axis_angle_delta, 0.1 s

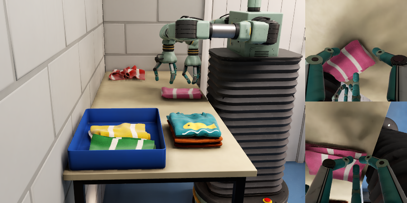R 293 -115 60, 0 12 -99, -91 41 5, 16, tips 0 -16 145, 14 8 145, -13 7 145. L 449 -17 103, 1 1 -100, 97 -25 1, 89, tips 0 53 147, 45 -26 146, -45 -26 147. Base. Camera 660 1574 506, -8 -95 -31, -100 8 1

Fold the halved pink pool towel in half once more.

right position: -0.6 0.8 -1.0; rotation: 0.26 0.09 -0.96 5.2; gripper: 2.4; thumb: 0.0 -0.4 0.1; index: 0.3 0.2 0.2; middle: -0.5 0.2 0.2
left position: 0.0 0.0 0.0; gripper: 9.0; thumb: 0.0 0.0 -0.1; index: 0.0 0.0 0.0; middle: 0.0 -0.1 0.0
base: 0.0 0.0 0.0
